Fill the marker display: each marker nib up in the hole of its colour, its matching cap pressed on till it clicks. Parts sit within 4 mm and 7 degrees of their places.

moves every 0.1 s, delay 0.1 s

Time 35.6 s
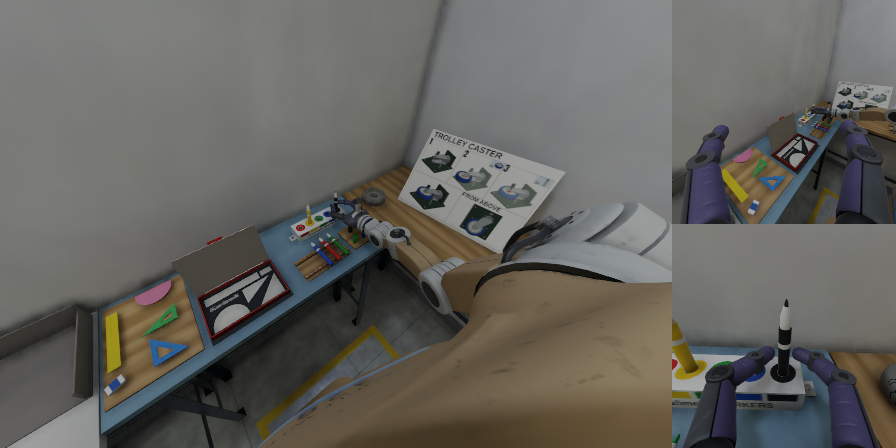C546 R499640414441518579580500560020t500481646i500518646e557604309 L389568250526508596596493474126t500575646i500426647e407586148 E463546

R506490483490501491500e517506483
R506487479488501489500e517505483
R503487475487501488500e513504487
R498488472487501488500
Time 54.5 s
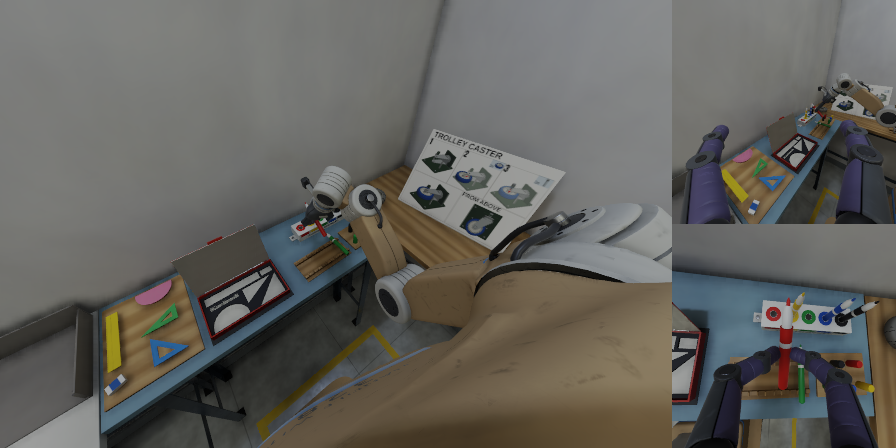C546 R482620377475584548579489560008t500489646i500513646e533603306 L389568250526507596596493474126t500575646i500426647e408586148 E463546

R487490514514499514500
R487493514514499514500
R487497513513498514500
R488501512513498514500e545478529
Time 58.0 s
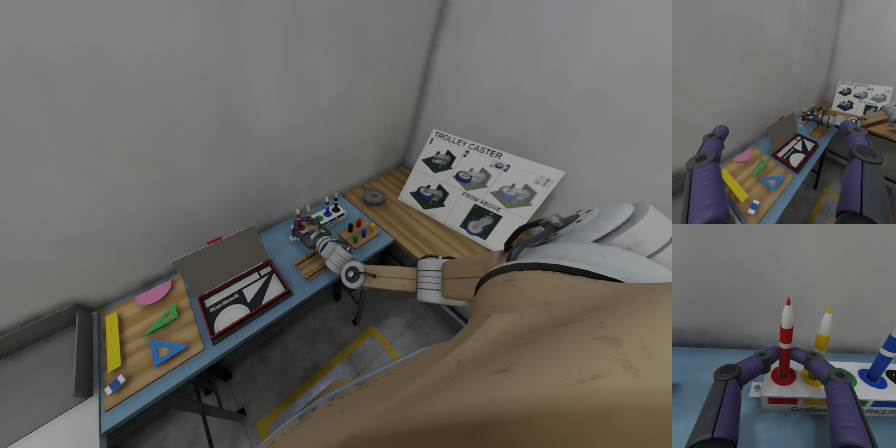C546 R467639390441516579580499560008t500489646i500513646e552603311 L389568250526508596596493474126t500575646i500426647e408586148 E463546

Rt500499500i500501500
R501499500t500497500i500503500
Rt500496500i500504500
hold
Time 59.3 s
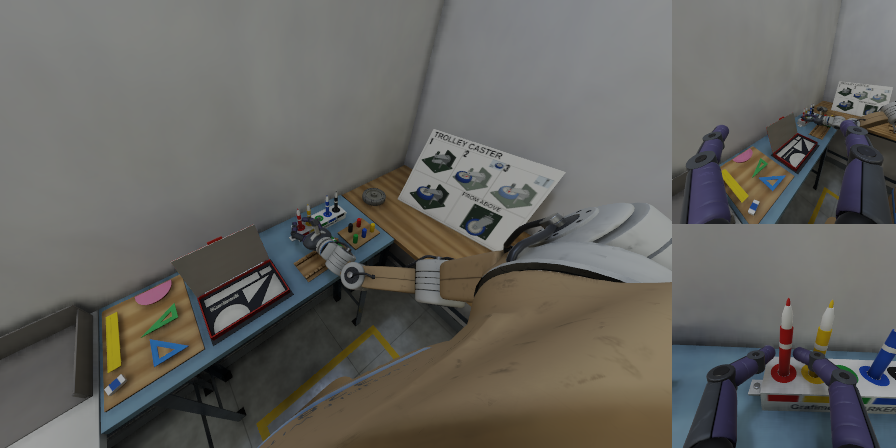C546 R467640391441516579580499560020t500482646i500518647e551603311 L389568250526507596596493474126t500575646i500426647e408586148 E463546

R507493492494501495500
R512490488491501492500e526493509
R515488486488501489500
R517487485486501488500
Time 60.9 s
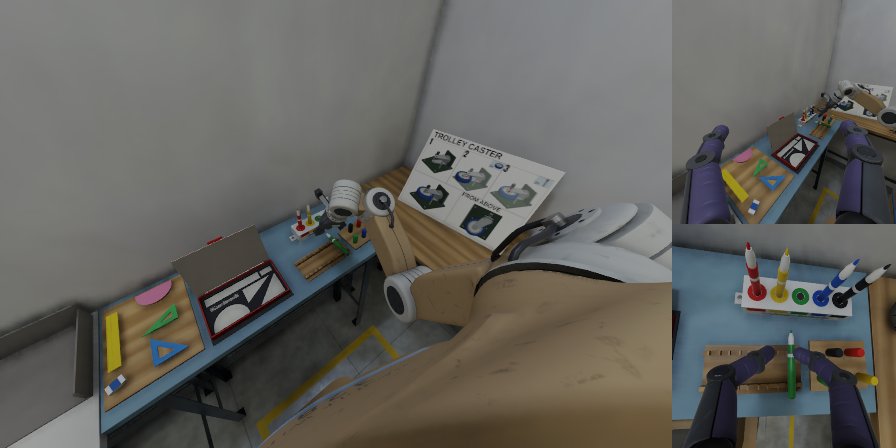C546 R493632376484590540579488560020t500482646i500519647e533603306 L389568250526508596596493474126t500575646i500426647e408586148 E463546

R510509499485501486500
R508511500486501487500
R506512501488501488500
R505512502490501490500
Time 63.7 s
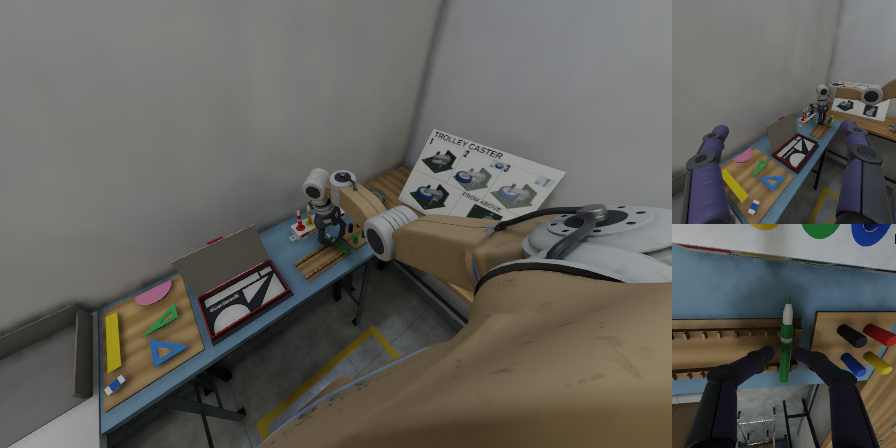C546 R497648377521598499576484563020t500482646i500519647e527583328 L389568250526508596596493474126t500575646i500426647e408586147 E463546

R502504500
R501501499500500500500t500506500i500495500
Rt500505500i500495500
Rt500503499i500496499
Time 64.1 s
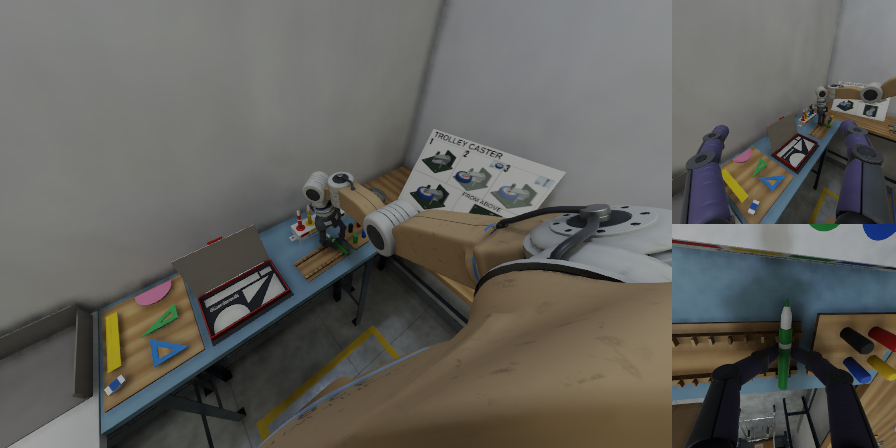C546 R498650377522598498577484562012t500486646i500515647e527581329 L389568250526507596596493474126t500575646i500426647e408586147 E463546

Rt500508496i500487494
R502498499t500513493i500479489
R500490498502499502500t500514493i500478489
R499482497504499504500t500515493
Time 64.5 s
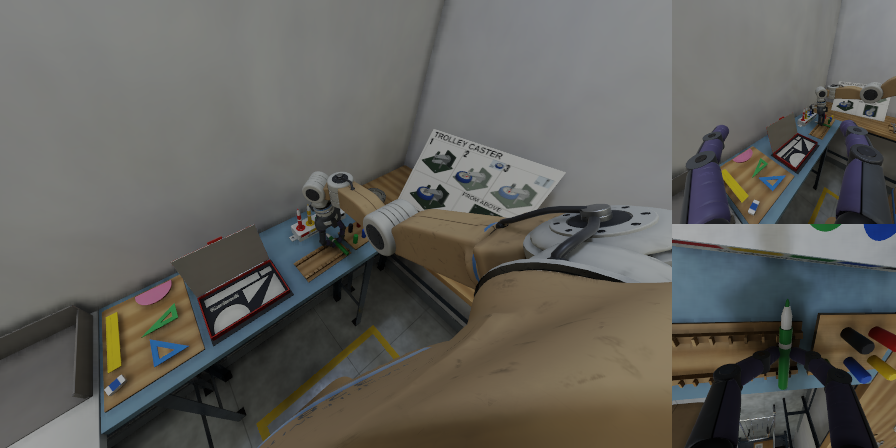C546 R498650377522598498576484562008t500488646i500513646e527581329 L389568250526507596596493474126t500575646i500426647e408586147 E463546

R499478496506499506500
R500477495508498506500
R502482496507499505500
R502488498505499504500
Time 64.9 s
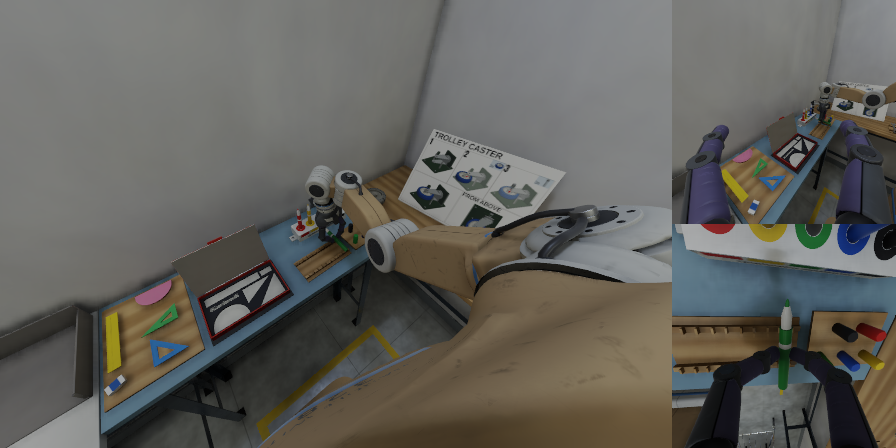C546 R497642376514599507576485563008t500488646i500513646e527589322 L389568250526507596596493474126t500575646i500426647e408586147 E463546

R501493499
hold
hold
hold
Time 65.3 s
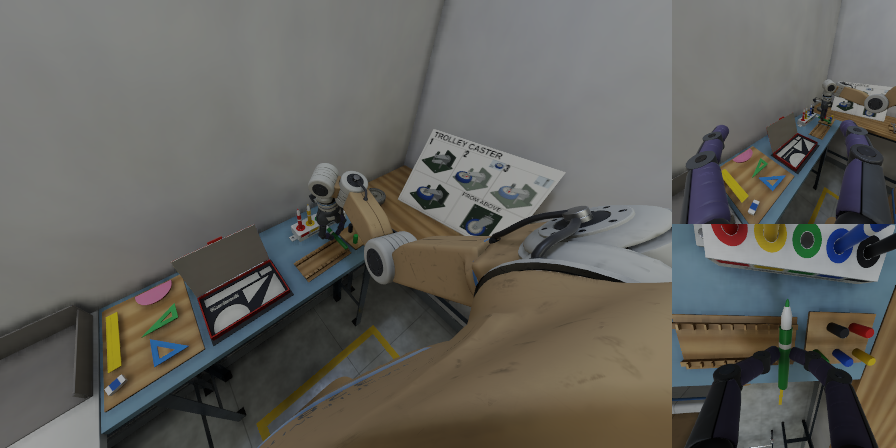C546 R497639376511599512576484563008t500488646i500513646e527592319 L389568250526507596596493474126t500575646i500426647e408586148 E463546

hold
hold
R501493499503500503500
R500486499506500506500e495506489
R499479499509499509500e492508484
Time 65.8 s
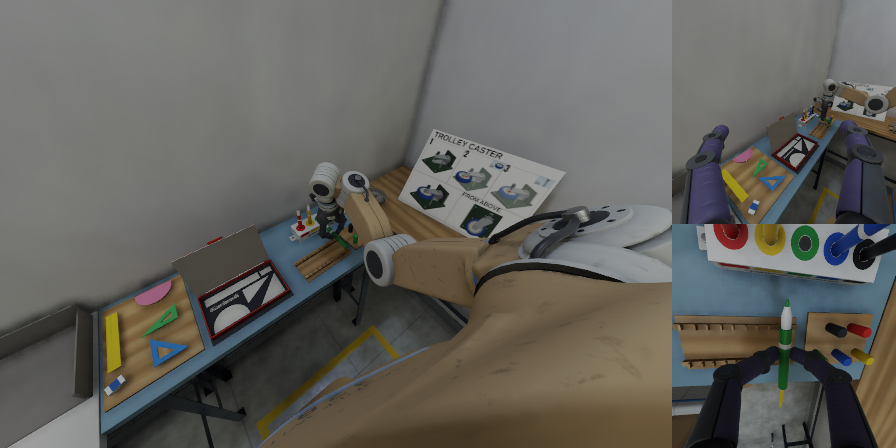C546 R497638376508599514577485562008t500488646i500513646e527593318 L389568250526508596596493474126t500575646i500426647e408586147 E463546

R498475501512499511500e493509482
R497475504513499512500
R496477508513499513500
R495479512513499513500
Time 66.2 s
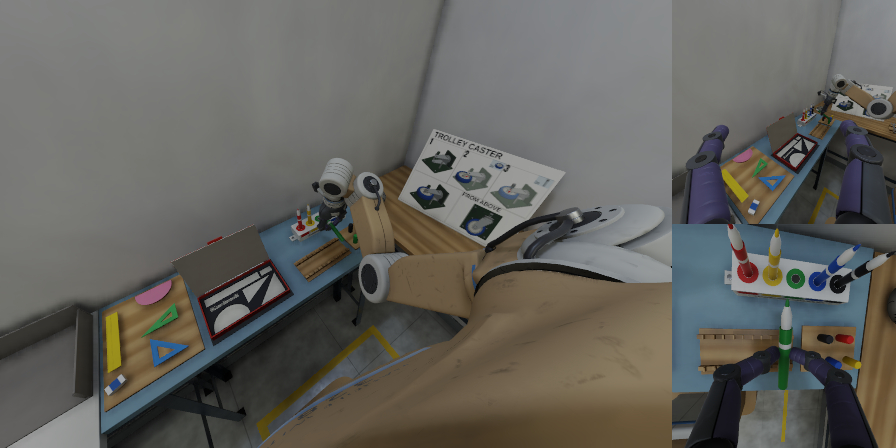C546 R494628378492595531578487561008t500488646i500513646e524596311 L389568250526507596596493474126t500575646i500426647e408586148 E463546

R495482513514499513500
R494483515514500513500
R494485517514500513500
R494488518514499513500
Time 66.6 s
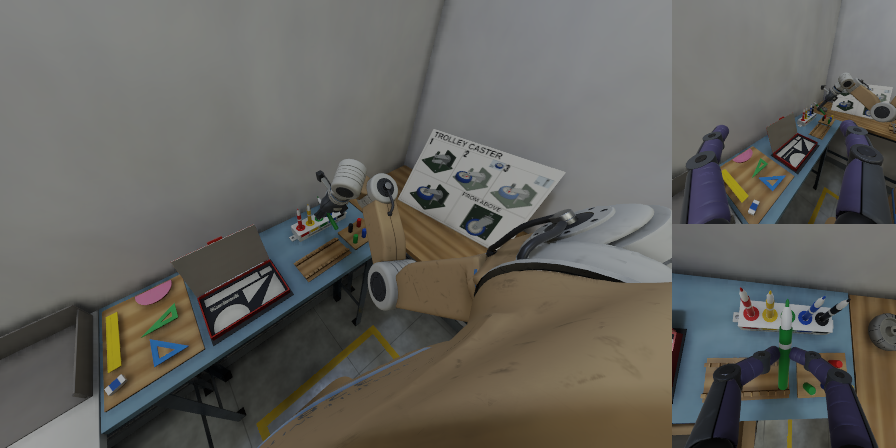C546 R490619385473582551580489559008t500488646i500513646e532601310 L389568250526507596596493474126t500575646i500426647e408586148 E463546

R494490518513498514500
R494494517513498514500e570497517
R493497517514498514500e566493513
R494500516514498514500e551493504
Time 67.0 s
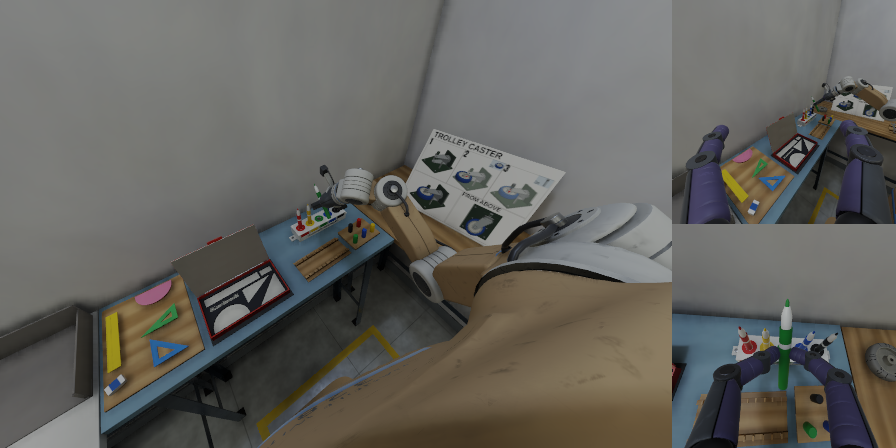C546 R486616393459565564581493559008t500488646i500513646e558600316 L389568250526507596596493474126t500575646i500426647e407586148 E463546

R495502516514498515500e534497497
R497504515515499514500e520502491
R498507513515499514500e510506488
R499509511515500513500e503507486
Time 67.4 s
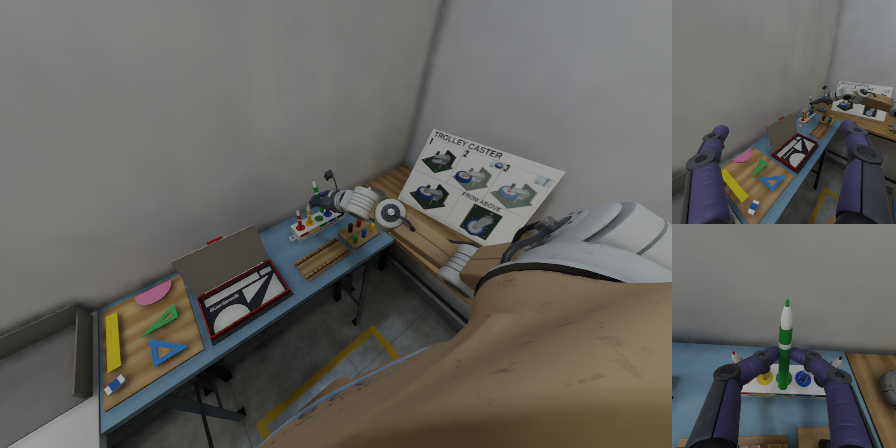C546 R483618400446542573580498560008t500488646i500513646e567600314 L389568250526508596596493474126t500575646i500426647e407586148 E463546

R500510508514500512500e497508487
R502511505512500510500
R502509502509500508500
R502507500506500505500
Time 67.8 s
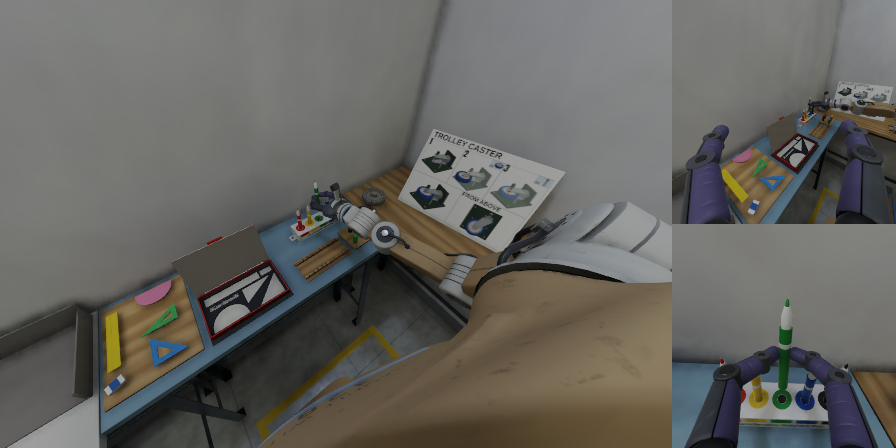C546 R483621402442523578580499560008t500488646i500513646e566602310 L389568250526508596596493474126t500575646i500426647e407586148 E463546

R501504500504500504500
R501501500
R501500500
hold
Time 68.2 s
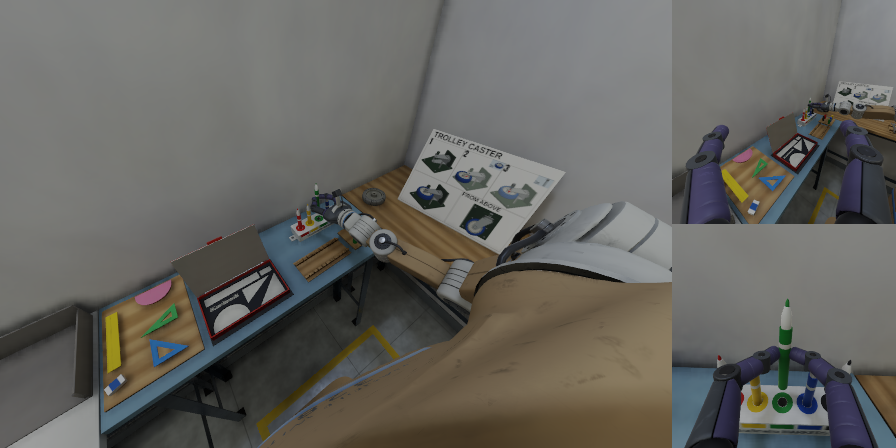C546 R483623402441516579580500560008t500488646i500513646e565604308 L389568250526508596596493474126t500575646i500426647e407586148 E463546

hold
hold
R501509499
R502519499
R502521500
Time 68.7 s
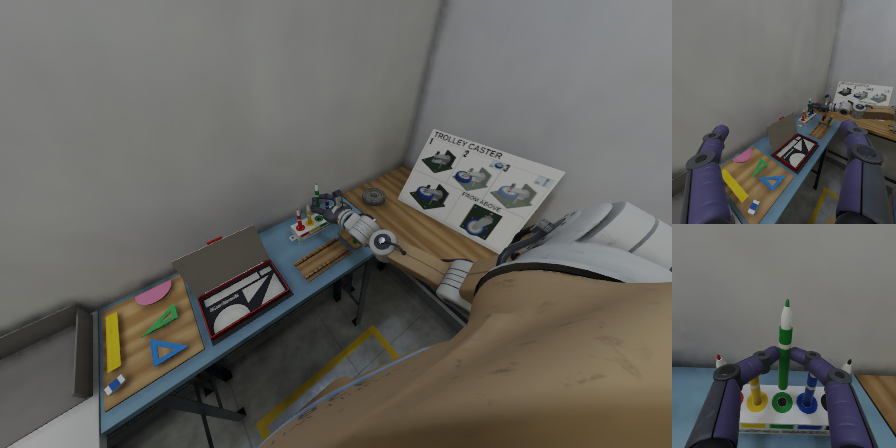C546 R483624402441516579580500560008t500488646i500513646e564604308 L389568250526508596596493474126t500575646i500426647e407586148 E463546

R501516500
R501512499500501500500
R501509499
hold
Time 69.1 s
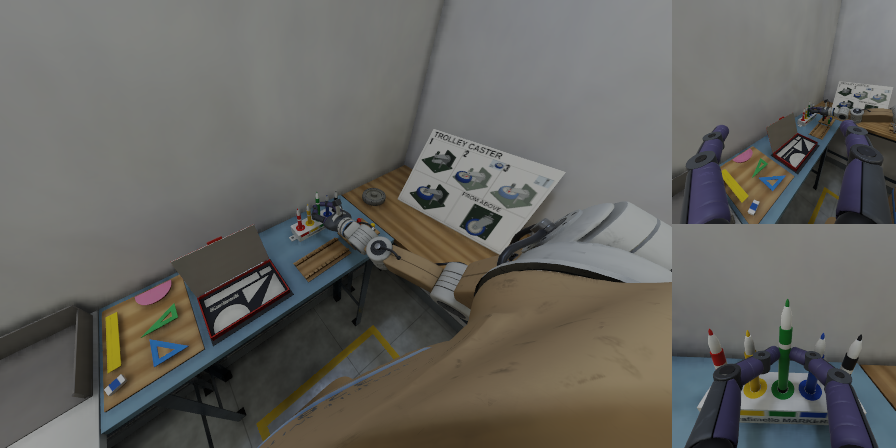C546 R483633402441516579580500560008t500488646i500513646e561605307 L389568250526508596596493474126t500575646i500426647e407586148 E463546

R501501500
hold
hold
hold
R501507499
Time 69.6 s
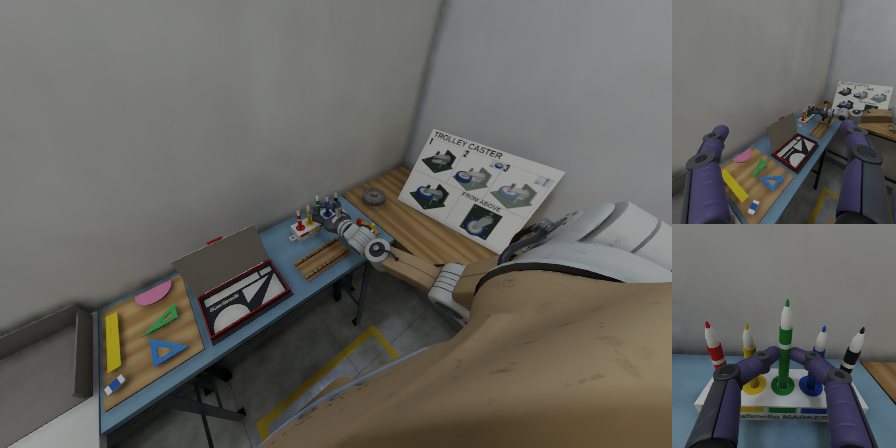C546 R483634402441516579580500560008t500488646i500513646e560605307 L389568250526508596596493474126t500575646i500426647e407586148 E463546

R501514499
R501515499
R501510500t500511495i500484493
Rt500504499i500494498
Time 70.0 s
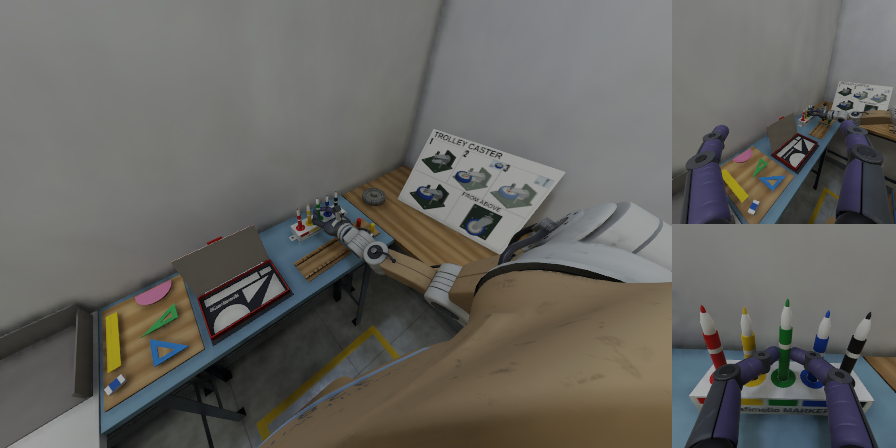C546 R483639402441516579580500560008t500488646i500513646e557605307 L389568250526508596596493474126t500575646i500426647e407586148 E463546

Rt500499500i500501500
R502499499t500497500i500503500
Rt500496500i500503500
hold
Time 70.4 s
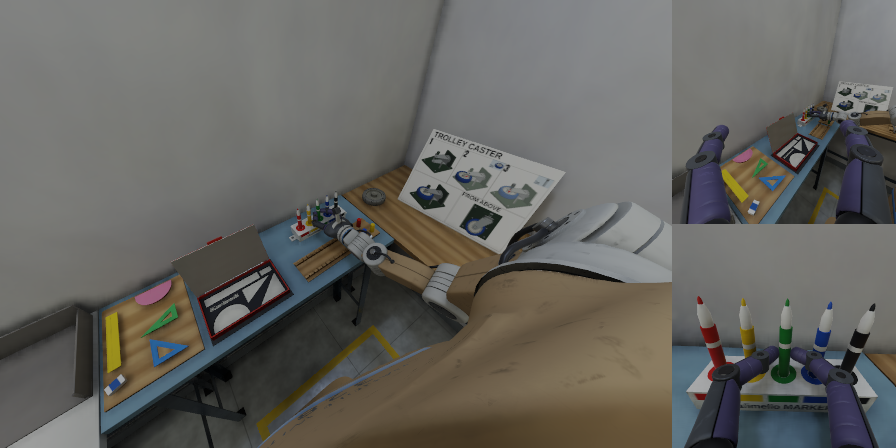C546 R483640402441516579580500560012t500486646i500515646e557605307 L389568250526508596596493474126t500575646i500426647e407586148 E463546

Rt500497500
Ri500501500
hold
Ri500501500
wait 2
R507495492498501499500t500498500i500502500
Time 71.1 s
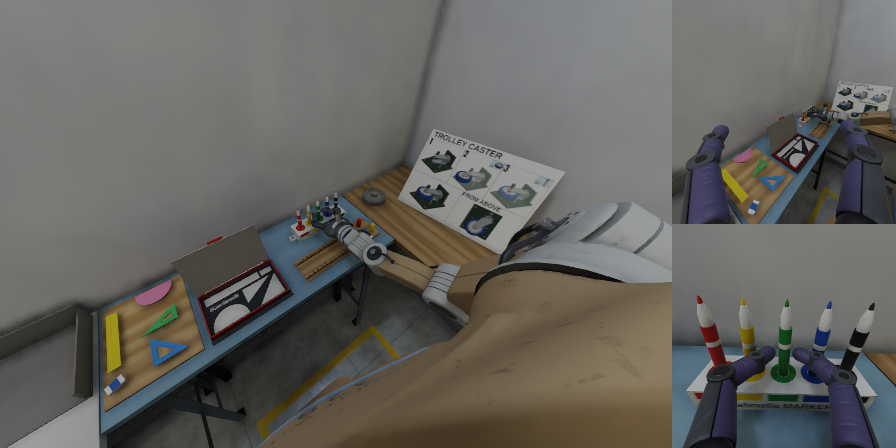C546 R483640402441516579580500560019t500482646i500518646e557605307 L389568250526507596596493474126t500575646i500426647e407586148 E463546

R515489483495502497500
R525484474492503495500e538501483
R531481470491504495500e543497482
R536482467490505494500
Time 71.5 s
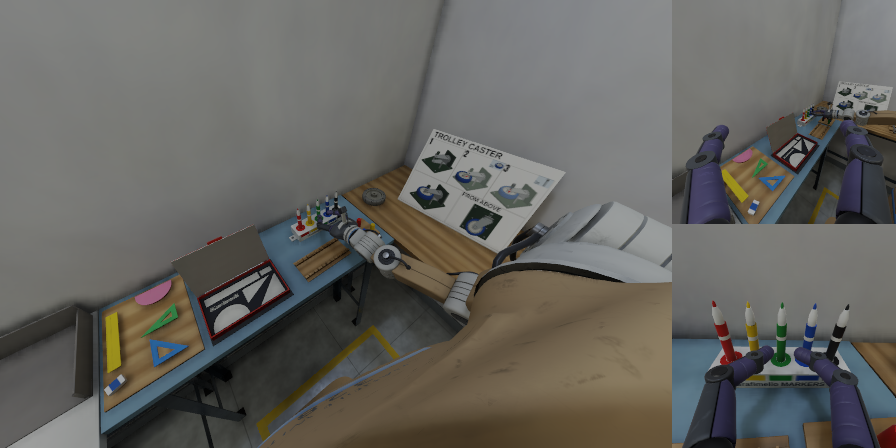C546 R490636394445526579582501557023t500480646i500519646e567606302 L389568250526507596596493474126t500575646i500426647e407586148 E463546

R539483467489505494500
R541487469488505493500
R541492472487505492500
R536500478487506492500e528485496
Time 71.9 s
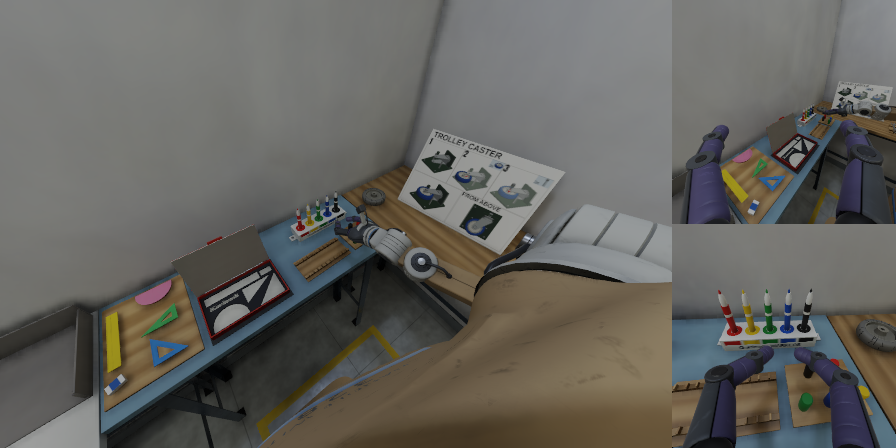C546 R507630381454545577586501551023t500480646i500520646e585602294 L389568250526507596596493474126t500575646i500426647e407586148 E463546

R529507485488506493500e519487503
R518513494489505494500e507493507
R510515500491504495500
R504513503493503496500
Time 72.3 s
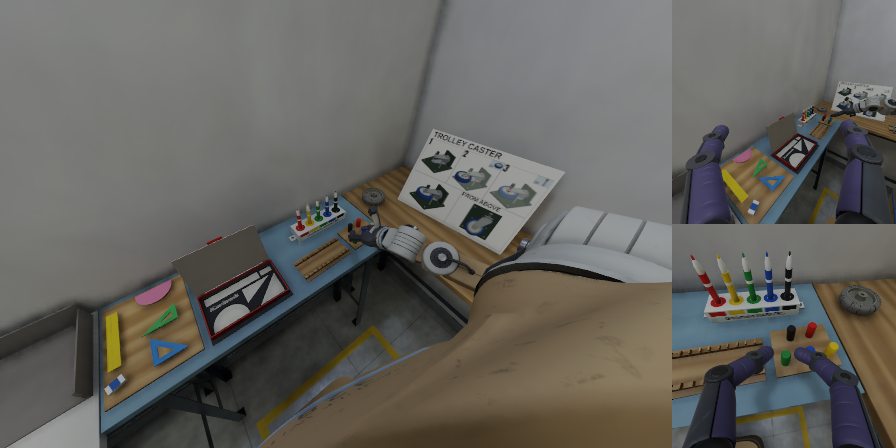C546 R517636376466562571590501543023t500480646i500520646e593598295 L388568250526508596596493474126t500575646i500426647e407586148 E463546

R501509503496502497500
R499504502498501499500
hold
hold
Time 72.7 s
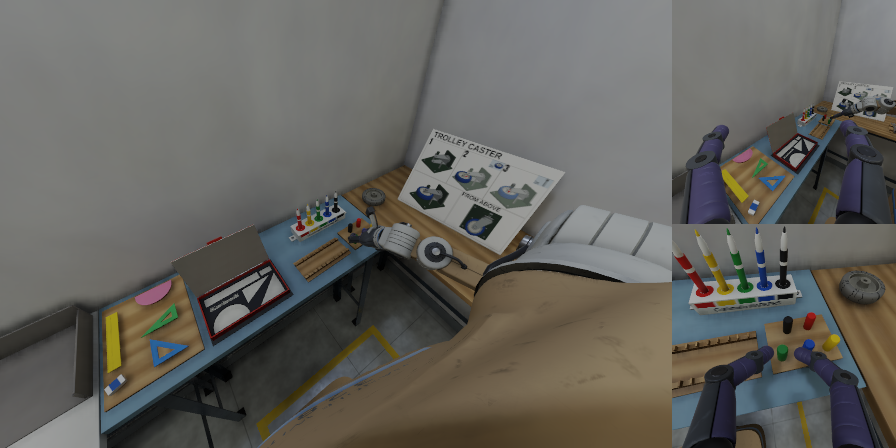C546 R517639376469566568591500541023t500480646i500520646e591598296 L389568250526508596596493474126t500575646i500426647e407586148 E463546

hold
hold
R499505502
R497512504
R497515505
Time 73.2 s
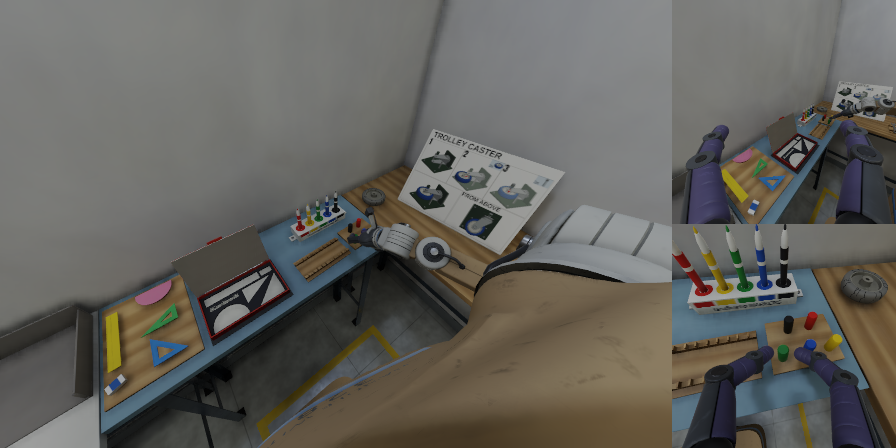C546 R517640377469566568591500542023t500480646i500520646e590599296 L388568250526508596596493474126t500575646i500426647e407586148 E463546

R497514505500499500500
R499510503
R500506502t500505500i500495500
R500503501
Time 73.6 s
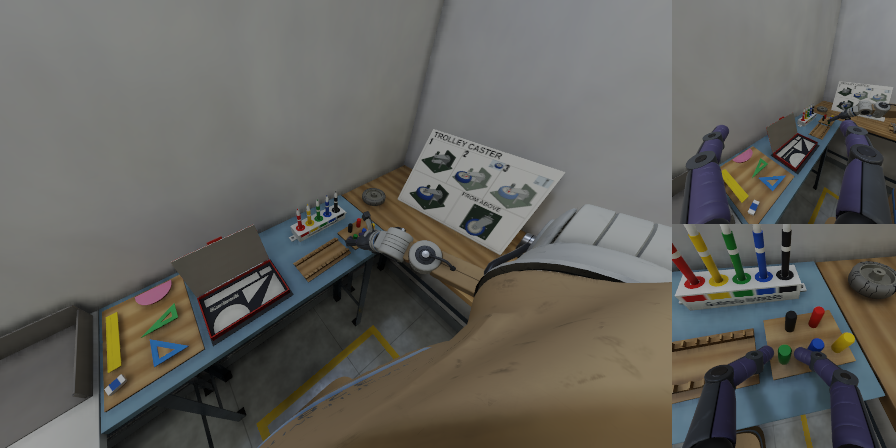C546 R516646379468566568591500542023t500480646i500519646e587600297 L389568250526508596596493474126t500575646i500426647e407586148 E463546

Rt500505500i500495500
Rt500505500i500495500
Rt500501500i500498500
Rt500504498i500492497
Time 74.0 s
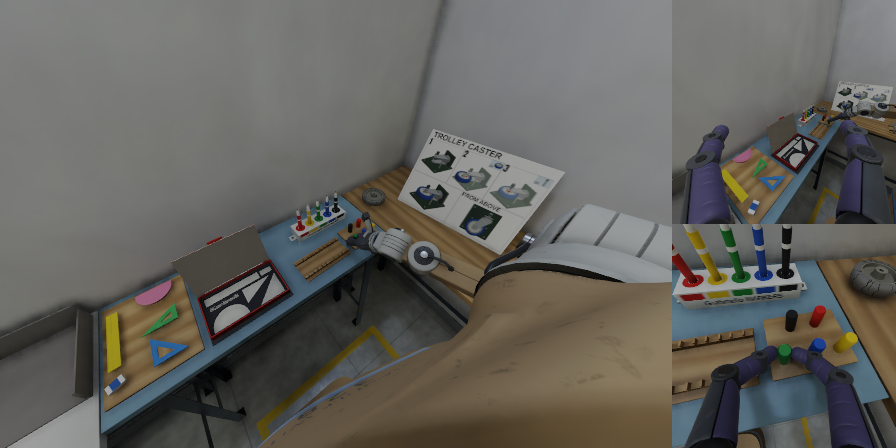C546 R515647379468566568591500542013t500486647i500516647e586601297 L389568250526508596596493474126t500575646i500426647e407586148 E463546

Rt500508496i500486494
Rt500511495i500484492
Ri500485493
Ri500484494
